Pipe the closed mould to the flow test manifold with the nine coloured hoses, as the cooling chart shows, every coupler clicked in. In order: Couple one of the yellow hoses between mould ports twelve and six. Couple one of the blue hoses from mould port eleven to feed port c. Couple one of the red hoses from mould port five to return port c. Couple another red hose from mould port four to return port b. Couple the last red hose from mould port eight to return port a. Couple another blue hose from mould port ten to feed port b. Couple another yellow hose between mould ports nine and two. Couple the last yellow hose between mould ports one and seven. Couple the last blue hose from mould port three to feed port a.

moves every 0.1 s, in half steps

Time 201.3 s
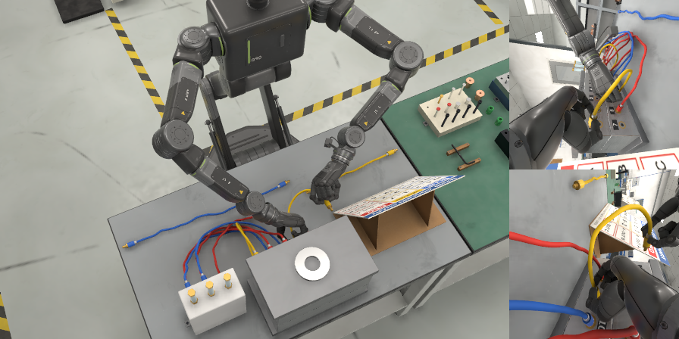C561 R529922418530571437590499543000t519536605i519554607m507543574r490540566l479539560e437842465 L550897440513568428588526540004t518467607i518440607m506454563r490457556l478458551e614847541

R506498468t500510496i502490495l501500497
R503500475m500500497r500500497
R506496477m500500497r500500497l501501497
R503494483m500500497
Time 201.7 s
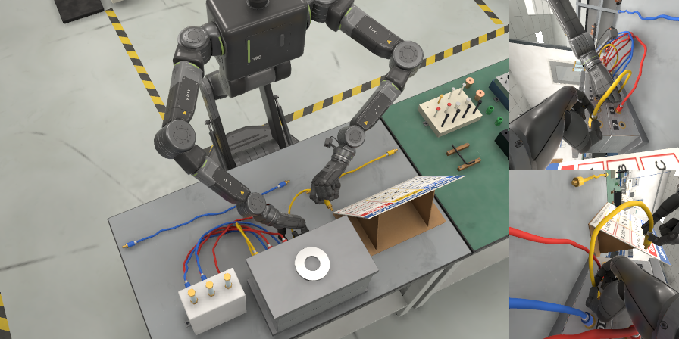C561 R530922417530571437590499543000t519537604i519553606m507543571r490540562l479539556e438843465 L550897440513568428588526540004t518467607i518440607m506454563r490457556l478458551e614847541

R499494492m500500497r500500497
R496496501m500500497r500500497l500500498
R493496507m500500497l500500498
R494496511m500500497r500501497l500500498
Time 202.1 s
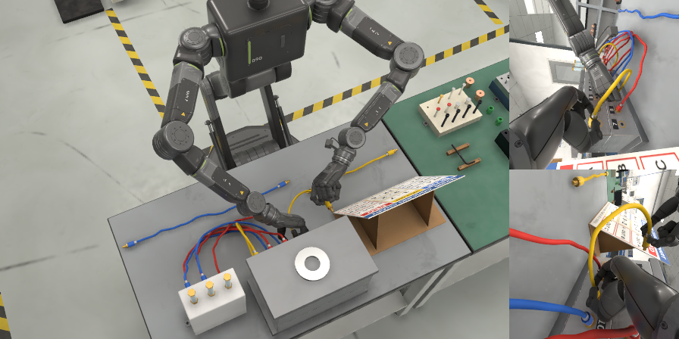C561 R529922417530571436591500542000t519537605i519553607m507543567r490540559l479540553e437842465 L551897439513568428588526540004t518467607i518440607m506454563r490457556l478458551e614847541

Rm500500497l500501498
Rt500506498i501493497
Rt500508497i502492496m500501498r499501499
Rt500509496i502490495l500501499
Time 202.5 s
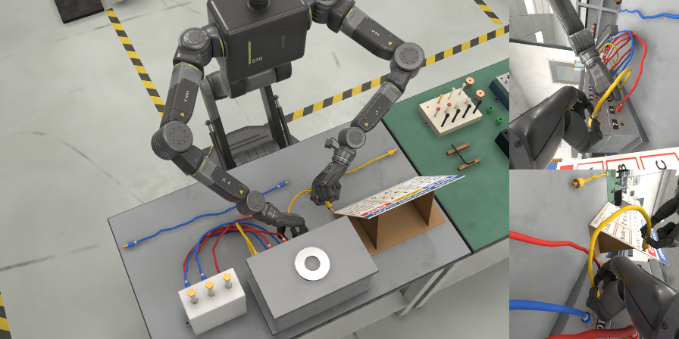C561 R529922417530571436591500542000t518537606i519553608m507544564r490541557l479541551e436842465 L551897439513568428588526540004t518467607i518440607m506454563r490457556l478458551e614847541

Ri502490494
R498500502t500505496i500495495m500500502r500500501l500500501
R500500500t499497500i499505498m500500506r500499504l501499503
R500498502t499492501i498512499m499499509r500499509l501498507
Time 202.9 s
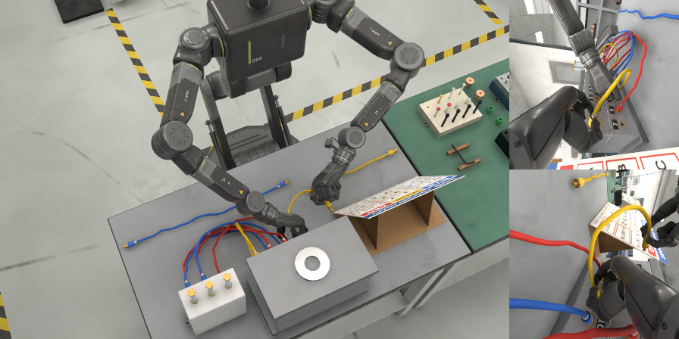C561 R529922417530571436591500542000t518537606i520555608m507544565r490541558l478541552e436842465 L551897439513568428588526540004t518467607i518440607m506454563r490457556l478458551e614847541

R499492506t499490502i497512500m499501507
R495474515500500498500t500491502i499509501m500500502r500500505
R488454523501500494500t500497499m500500502r500500502l500500502
R478432524504500489500t500500499i500501500m500500502
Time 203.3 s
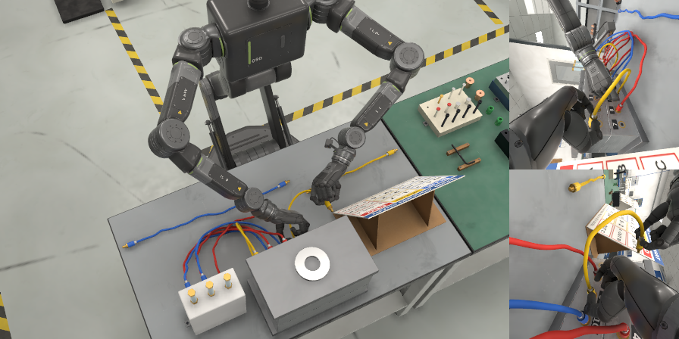C561 R528918419531570436591498542014t517527608i518567608m506544571r490540566l479540558e433840466 L551897439513568428588526540004t518467607i518440607m506454563r490457556l478458551e614847541

R470420522507500484500i500499500m500500503 L496498501
R457412512507500482500i500499500m500500502l500500501 L480502493501500496500
R450416503509500482500 L460506483504500489500
R446422496507500484500 L442510474508500480500t499494497
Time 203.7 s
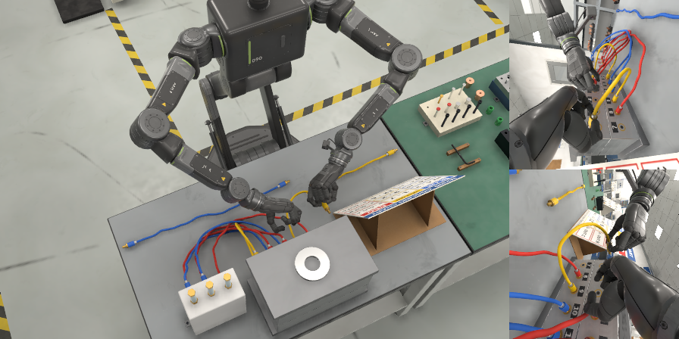C561 R520902422539569439590486541012t518528606i518566608m506544574r490540566l478539559e419833470 L547898438515569429589523540004t518467607i518440607m506454563r490457556l478458551e611846537

R446434492507500484500 L437514469511500473500
R452446493506498487500 L445516470511500473500t500493496i502508496
R460456493506498489500 L460518471510500478500t501491496i502509495
R471464495 L479518475507500484500t501490495i502510494
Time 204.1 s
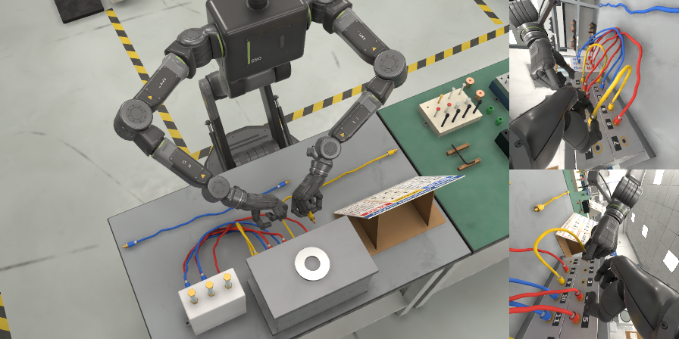C561 R511890420546568443588476541012t517528606i518566608m506544574r490540566l478539560e410829475 L537902431526570434591505541004t516467606i519440607m506454563r490457556l478458551e596837524

R479474498502500498500 L495516483504500491500t502489494i502511493
R490484500 L502508491t502490495i502510494
Lt501494498i501507497
L502498502i500506497
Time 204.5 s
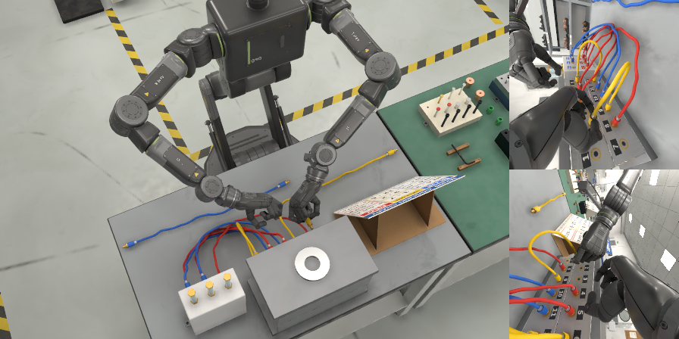C561 R508887420547568443587474541012t517528606i518566608m506544574r490540566l478539560e407827476 L536905428529571436591500541004t517467606i520440607m506454563r490457556l478458551e591835521

hold
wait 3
L501496504
hold
L501496504
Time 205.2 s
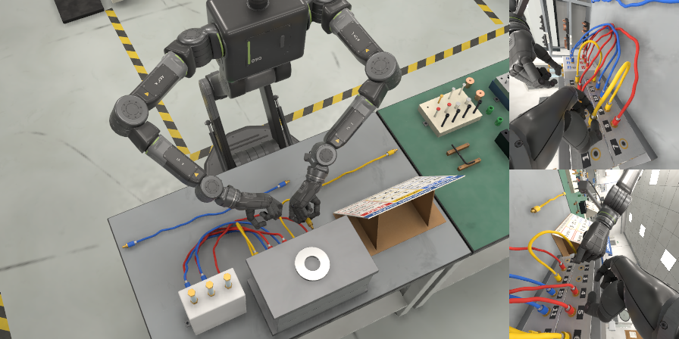C561 R508887420546568443588474541012t517528606i518566608m506544574r490540566l478539560e407827476 L536905428529571436591500541004t517467606i518440607m506454563r490457556l478458551e592835521

hold
hold
L505500493502500500500
L509500484504500501500
L510498480504502501500
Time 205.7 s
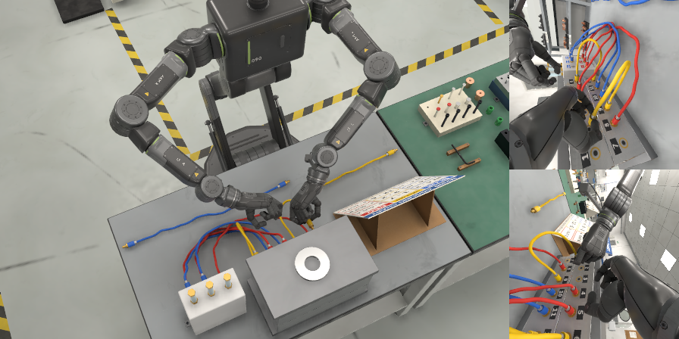C561 R508887420546568443588474541012t517528606i518566608m506544574r490540566l478539560e407827476 L537905427529572437591500541004t517467606i518440607m506454563r490457556l478458551e590834520

L511496482502502502500
L510496486
L506496491e487494494
L506496491e491502496
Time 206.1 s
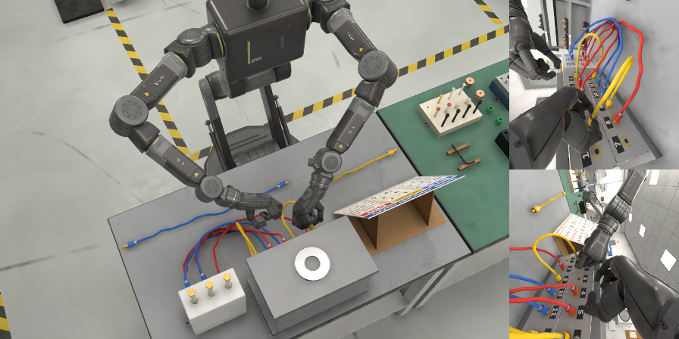C561 R508887419546568443588474541012t517528606i518566608m506544574r490540566l478539560e407827476 L539905423528573437591500541004t517467606i518440607m506454563r490457556l478458551e586830519

L507496493e491500496
Le493502495
L502496500500500500500
Lt501493497i501507496
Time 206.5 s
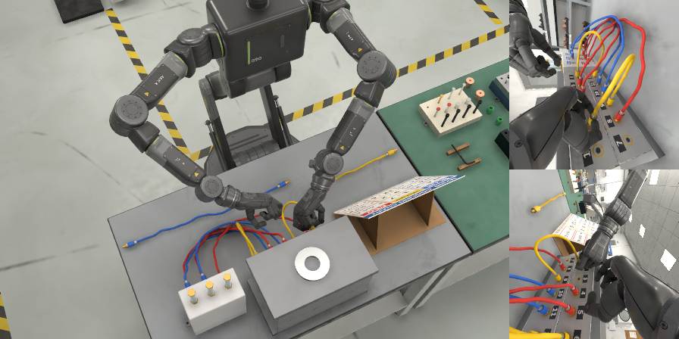C561 R507887420546568443588474541012t517528606i518566608m506544574r490540566l478539560e407827476 L539905422528573437591500541004t517467606i518440607m506454563r490457556l478458551e585831518

Lt502491496i502509495
Lt502490495i502510494
Lt502486493i503513492
L504498499t502484492i502515491e498504498
